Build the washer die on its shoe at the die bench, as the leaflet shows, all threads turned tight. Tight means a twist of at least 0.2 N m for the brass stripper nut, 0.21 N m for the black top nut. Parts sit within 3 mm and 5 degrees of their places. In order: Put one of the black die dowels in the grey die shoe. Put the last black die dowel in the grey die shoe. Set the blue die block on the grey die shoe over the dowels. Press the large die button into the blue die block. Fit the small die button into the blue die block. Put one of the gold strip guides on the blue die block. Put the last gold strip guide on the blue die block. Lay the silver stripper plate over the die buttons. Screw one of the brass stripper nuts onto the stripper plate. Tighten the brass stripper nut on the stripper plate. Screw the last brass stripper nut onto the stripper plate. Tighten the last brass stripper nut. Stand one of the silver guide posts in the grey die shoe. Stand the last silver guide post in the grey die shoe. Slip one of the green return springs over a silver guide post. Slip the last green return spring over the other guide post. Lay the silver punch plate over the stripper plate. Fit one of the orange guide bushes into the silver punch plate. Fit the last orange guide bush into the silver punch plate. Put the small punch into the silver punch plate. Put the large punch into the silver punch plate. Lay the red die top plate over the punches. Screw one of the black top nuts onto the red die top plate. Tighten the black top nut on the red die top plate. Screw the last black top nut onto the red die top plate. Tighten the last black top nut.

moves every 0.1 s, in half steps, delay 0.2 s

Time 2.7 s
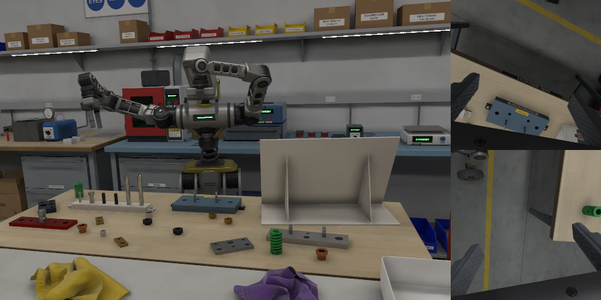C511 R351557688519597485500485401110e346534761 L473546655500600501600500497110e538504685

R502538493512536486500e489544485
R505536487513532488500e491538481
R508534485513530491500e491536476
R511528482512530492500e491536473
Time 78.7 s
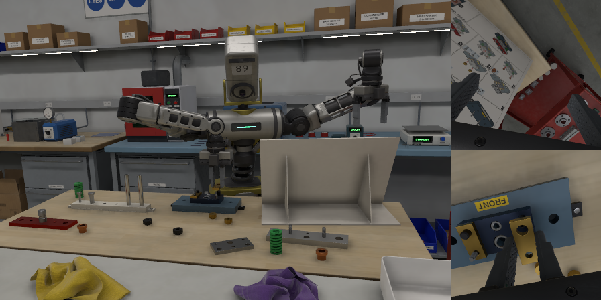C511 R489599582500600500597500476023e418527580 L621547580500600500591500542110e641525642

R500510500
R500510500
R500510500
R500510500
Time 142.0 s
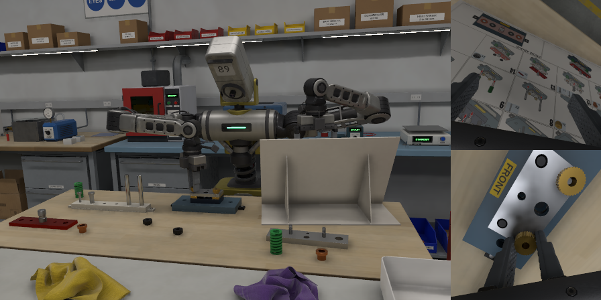C511 R468601583500600500533500406024e400538606 L572569568500600500599500510110e633537598

R503500500499616499500
R503500500499614499500
R503500500499614499500e501490501
R501500499500616500500
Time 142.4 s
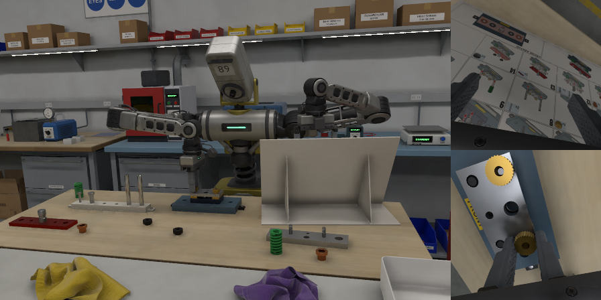C511 R468601583500600500449500414024e401537606 L572569568500600500599500510110e633537598

R501500499500616500500
R501500499499616499500e504490502
R501500499499616499500
R501500499500616500500
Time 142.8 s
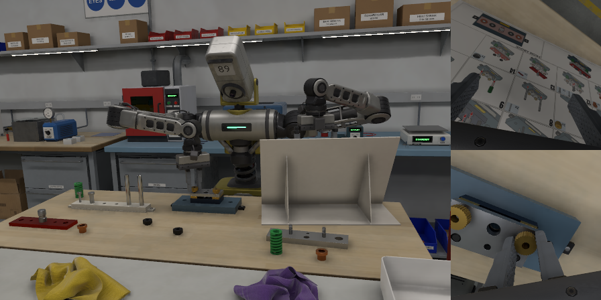C511 R468601583500600500401500484024e401535606 L572569568500600500599500510110e633537598

R501500499500616500500e503488500
R501500499500616500500
R501500499500616500500
R501500499500612500500e500488503
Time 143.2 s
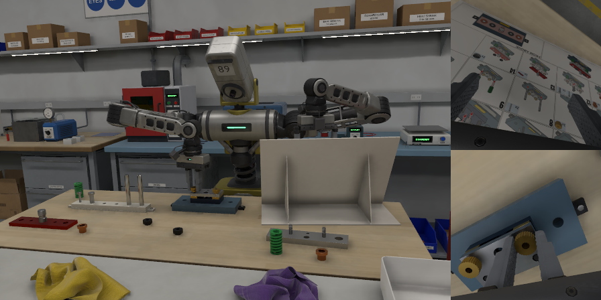C511 R468601583500600500425500566024e402532606 L572569568500600500599500510110e633537598

R500500500500596500500
R500500500500574500500
R500500500500542500500
hold
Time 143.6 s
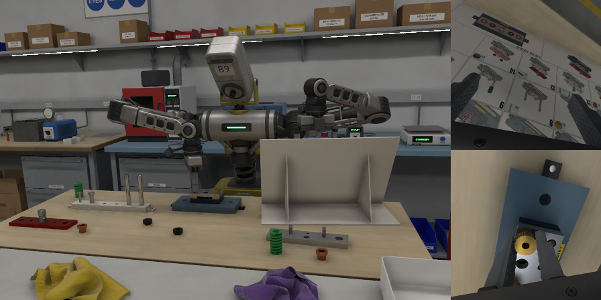C511 R468601583500600500492500600024e402530607 L572569568500600500599500510110e633537598

R500500500500502500500
hold
R500500500500496500510
R500500500500470500507
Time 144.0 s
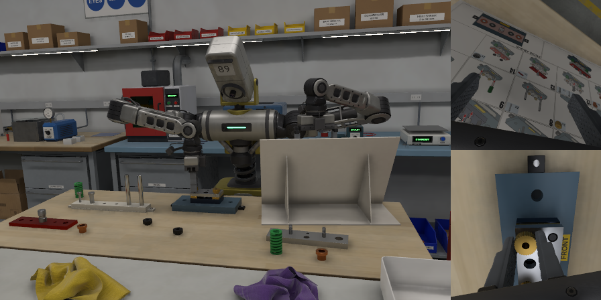C511 R468601583500600500504500600024e402530607 L572569568500600500599500510110e633537598

R500500500500440500500
R500500500500414500500e497504500
R500500500500396500500
R500500500500386500500
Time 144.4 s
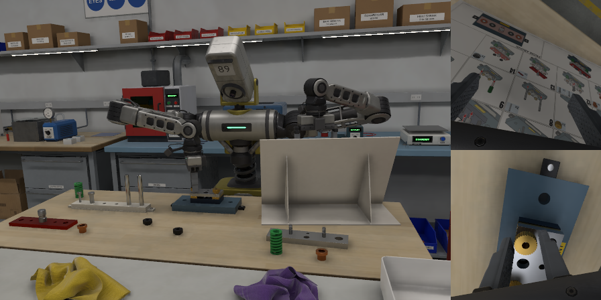C511 R468601583500600500464500593031e402531607 L572569568500600500599500510110e633537598

R499500499500384500500e497508500
R499500499500384500500
R500500500500384500500
R500500500499384499500
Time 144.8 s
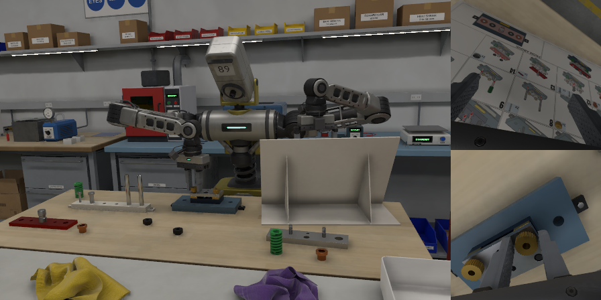C511 R468601583500600501405500532031e401534606 L572569568500600500599500510110e633537598

R500500500499384499500e499504501
R500500500500384500500
R501500501500384500500
R500502500500386500500
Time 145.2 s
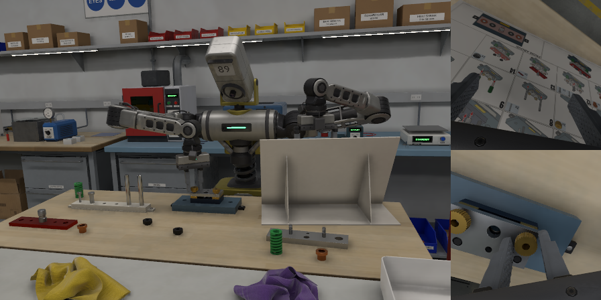C511 R468601583500600500415500448031e401535606 L572569568500600500599500510110e633537598

R500502500500386500500e499506499
R500500500500384500500
R500500500500384500500
R500500500500384500500
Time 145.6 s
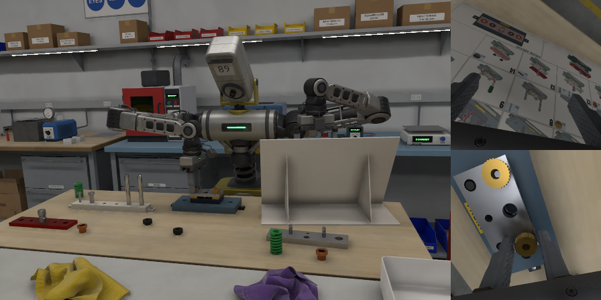C511 R468601583500600500485500401031e400538606 L572569568500600500599500510110e633537598

R500500500500384500500e500502500
R500500500500384500500
R500500500500384500500
R500500500500384500500
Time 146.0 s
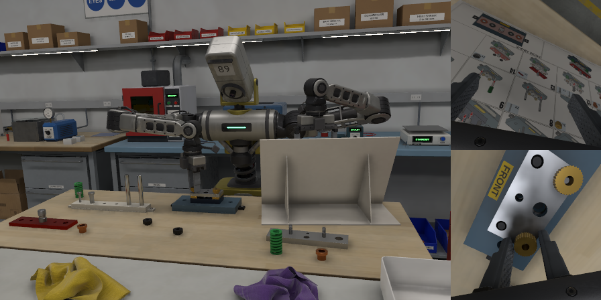C511 R468601583500600500567500426031e400539606 L572569568500600500599500510110e633537598

R500500500500384500500e501504499
R500500500500384500500
R500500500500384500500
R500500500500384500500
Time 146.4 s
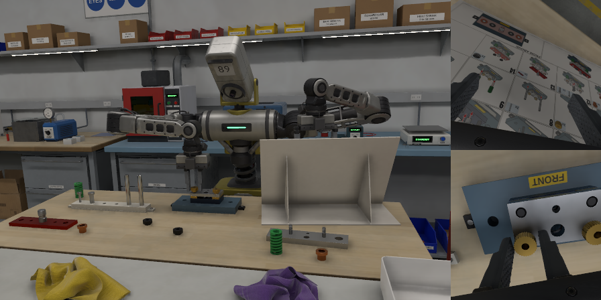C511 R468601583500600500600500504031e400541606 L572569568500600500599500510110e633537598

R500500500500388500500e500502500
R500500500500404500500
R500500500500432500469
R500500500500488500500
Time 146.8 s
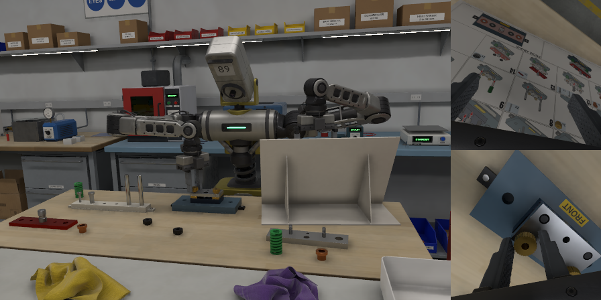C511 R468601583500600500565500576031e400542606 L572569568500600500599500510110e633537598

R500500500500544500500
R500500500500584500500
R500500500500606500500e503488500
R500500500500614500500
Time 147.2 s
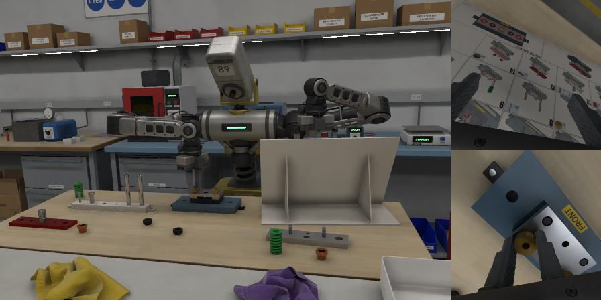C511 R468601583500600500580500560024e400543606 L572569568500600500599500510110e633537598

R500500500500616500500
R501500501500616500500
R501500501500616500500e504490499
R501500501500616500500
